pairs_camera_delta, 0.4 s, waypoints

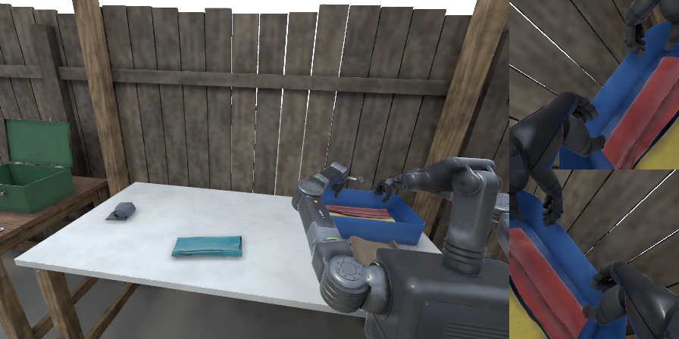R 649 141 1202, -1 83 56, -22 -54 81, 37, tips 15 21 125, 21 72 125, 4 72 125, -12 73 122, -28 75 109. L 436 124 1227, -1 83 56, -49 48 -73, 36, tips 15 -21 124, 21 -72 125, 4 -73 125, -12 -73 121, -28 -75 109. Base. Camera 641, 4 -94 -35

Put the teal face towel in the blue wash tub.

R: position x=-8 y=-25 z=-59 rotation rx=-5.2 ry=-0.4 rz=+0.6 grip=-1 thumb thumb_x=+0 thumb_y=+0 thumb_z=+0 index index_x=+0 index_y=+1 index_z=+0 middle middle_x=+0 middle_y=+0 middle_z=+0 ring ring_x=+0 ring_y=+0 ring_z=+0 little little_x=+0 little_y=+1 little_z=-1 | L: position x=-13 y=-26 z=-59 rotation rx=-5.1 ry=-0.5 rz=+0.8 grip=+1 thumb thumb_x=+0 thumb_y=+1 thumb_z=+0 index index_x=+0 index_y=+0 index_z=+0 middle middle_x=+0 middle_y=+0 middle_z=+0 ring ring_x=+0 ring_y=+0 ring_z=+0 little little_x=+0 little_y=+0 little_z=+0 | base forward=+0 left=+1 turn_left=+0.0
